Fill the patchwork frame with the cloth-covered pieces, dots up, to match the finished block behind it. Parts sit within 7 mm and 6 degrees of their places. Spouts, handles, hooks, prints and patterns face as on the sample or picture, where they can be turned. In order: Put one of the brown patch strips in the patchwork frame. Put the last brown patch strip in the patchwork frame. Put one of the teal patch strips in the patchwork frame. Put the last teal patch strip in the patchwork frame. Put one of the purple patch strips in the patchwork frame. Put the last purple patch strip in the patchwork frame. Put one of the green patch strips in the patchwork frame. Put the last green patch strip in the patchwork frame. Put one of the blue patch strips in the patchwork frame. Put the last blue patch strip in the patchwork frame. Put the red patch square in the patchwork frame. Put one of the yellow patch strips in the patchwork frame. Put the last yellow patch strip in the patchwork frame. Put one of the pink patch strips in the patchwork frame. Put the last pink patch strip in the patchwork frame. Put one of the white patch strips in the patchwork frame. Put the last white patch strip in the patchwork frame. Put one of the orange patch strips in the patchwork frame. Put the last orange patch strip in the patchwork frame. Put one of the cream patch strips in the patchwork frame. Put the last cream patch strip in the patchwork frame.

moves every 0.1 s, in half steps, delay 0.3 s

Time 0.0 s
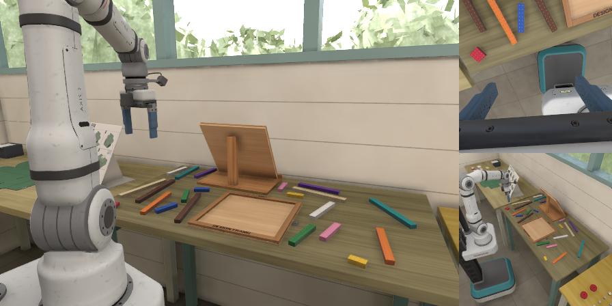C514 R435539470500600500577500437110e431457381

hold
R500496500
R500484500e500484500
R500468500e500466500
R500454500e500454500
R500446500e501454498
R500446500e499456497
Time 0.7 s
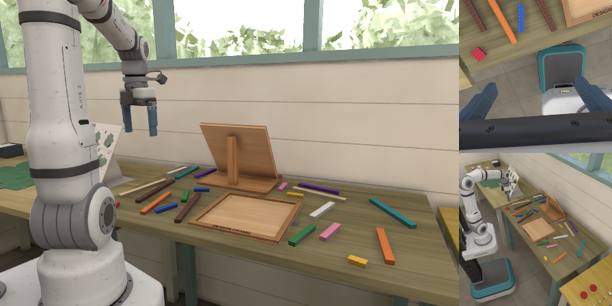C514 R435537471500600500577500437110e431457380

R500452500e501458498
R500458500e500458500
R500458500e500458500
R500460500e500458500
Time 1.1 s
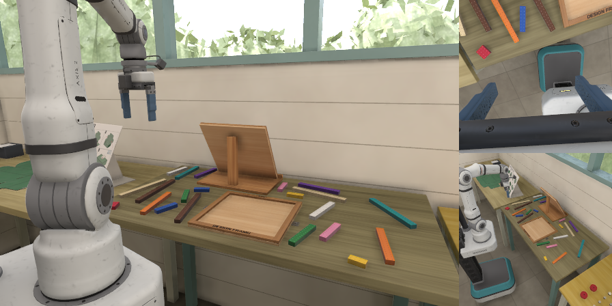C514 R435526470500600500577500437110e431447380

R500460500e500458500
R500462500e500458500
R500468500e501458503
R500480500e501468503
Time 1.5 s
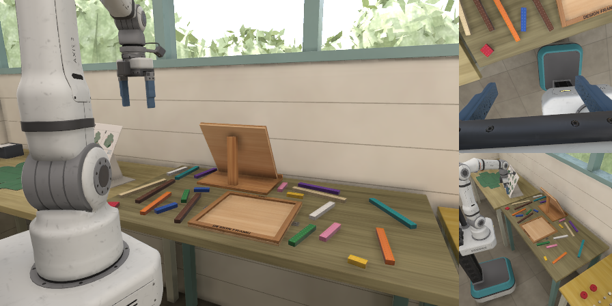C514 R435517471500600500577500437110e431438380

hold
hold
hold
hold
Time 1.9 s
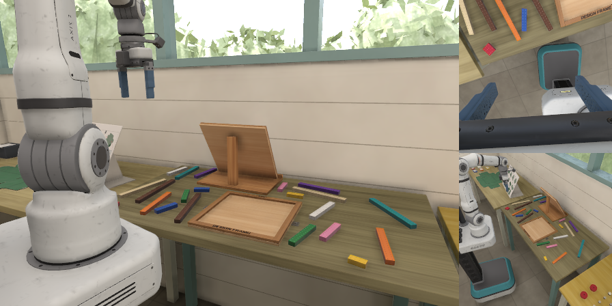C514 R435512471500600500577500437110e431430381

hold
B500500504
B500500515
B500500532
R498500499 B500500552
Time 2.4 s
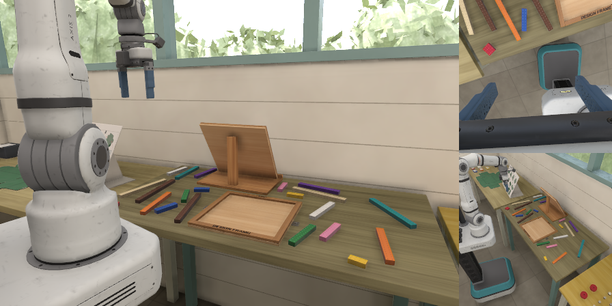C514 R435512471500600500577500437110e431430381

B500500570
R497500501 B501501584
B501501594
R498498499 B501501599
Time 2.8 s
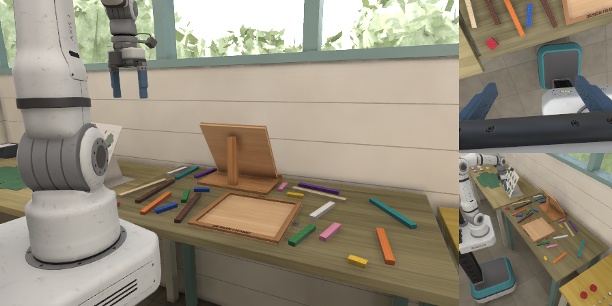C514 R428512471500600500581500442110e430430381

B502501600
B502502593
B502502580
B500501564
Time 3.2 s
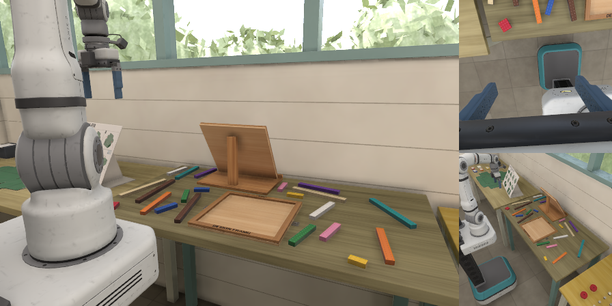C514 R408512470500600500591500458110e427430382

B500502544
R502500501 B502502527
B509502514
B520502508
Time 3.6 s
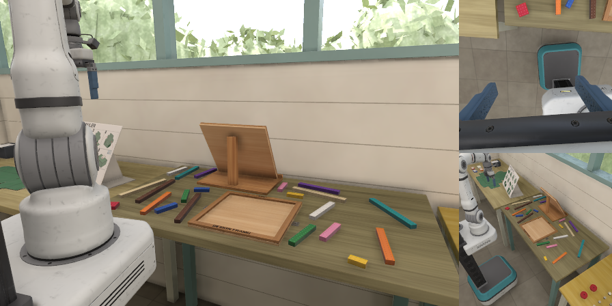C514 R392511467500600500596500472110e424430383

R502502504 B530502503
B538501498
B544500495
B547500494
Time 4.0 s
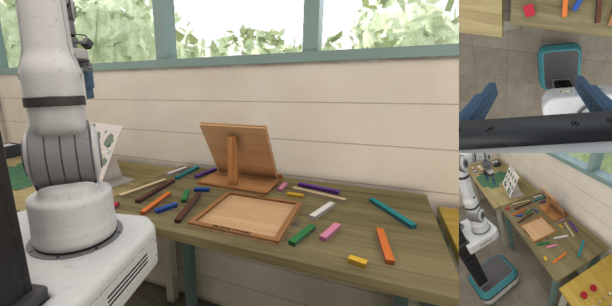C514 R389511471500600500597500476110e424430388

B547499494
B545499494
B540499494
B533499495
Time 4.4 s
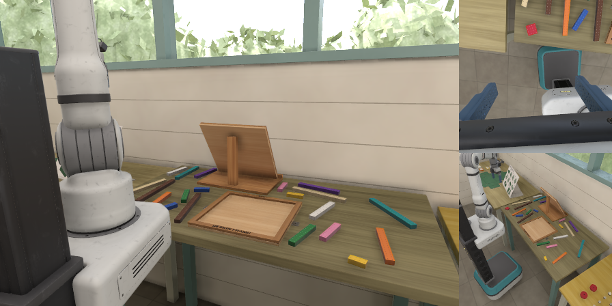C514 R393512490500600500597500477110e428430405

B524499495
R499498497 B513499495
hold
hold
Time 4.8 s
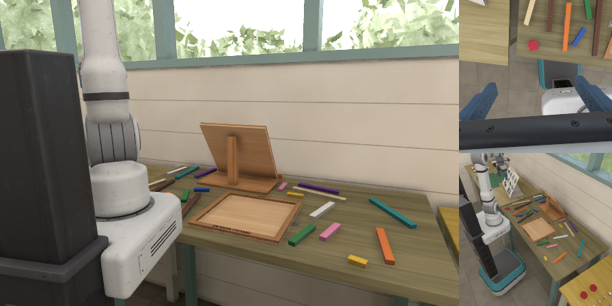C514 R397512505500600499597500477110e432430421

hold
hold
hold
hold
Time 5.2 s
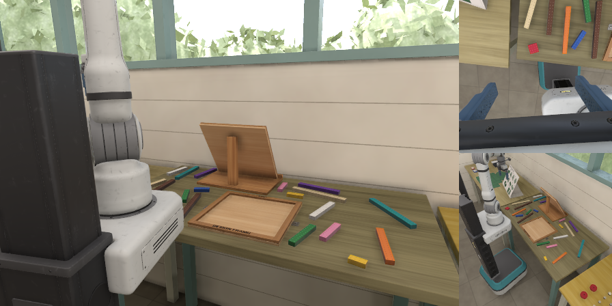C514 R397512507500600500597500476110e433430424

hold
hold
R507500504501492498500 B500500500
R518498509499482497500
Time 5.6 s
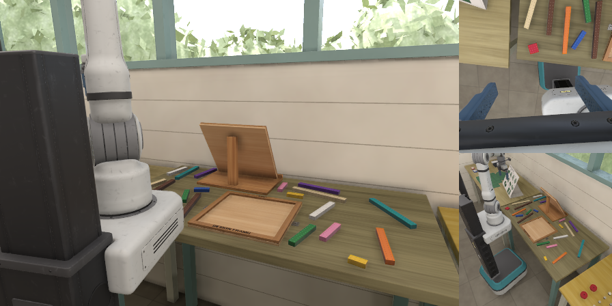C514 R397512507500600500597500476110e433430424

R534494517499470497500
R550490526500464496500
R562484532502460494500
R572480536500460493500
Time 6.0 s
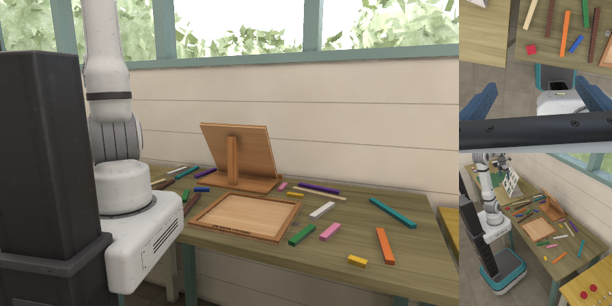C514 R400511508501600499599499485110e433430425

R577480539499460494500
R579482540499462494500
R577482539498462492500
R574482540498460492500
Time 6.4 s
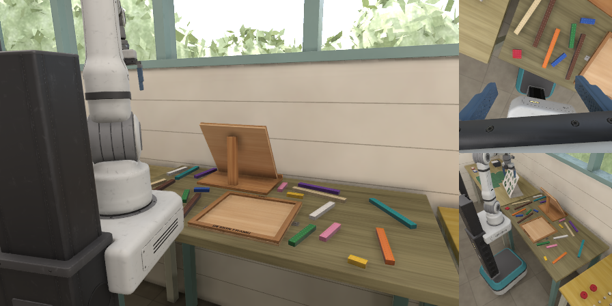C514 R411509514504600500599496510110e433430426

R576482541497460493500
R577484539497460493500
R577482539497460493500
R574482540497460493500
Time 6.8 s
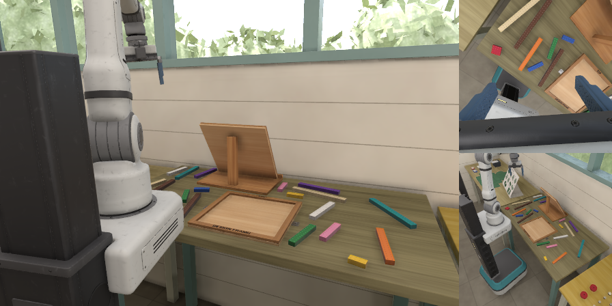C514 R429504524509600501591492541110e433431431

R576482541497462493500
R577484539495462492500
R577482539495460492500
R577482539495460492500
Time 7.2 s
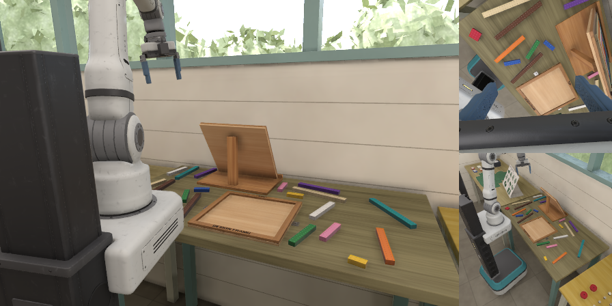C514 R443501531512599501578490562110e435432438

R577482539495462492500
R576482541495462492500
R574482540495460492500
R577482539493460493500
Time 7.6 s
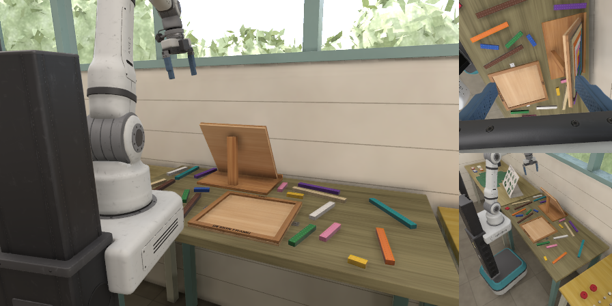C514 R461497540516599502554490584110e438433446

R577482539493462493500
R576484541493462493500
R574484540493462493500
R575482538493462493500
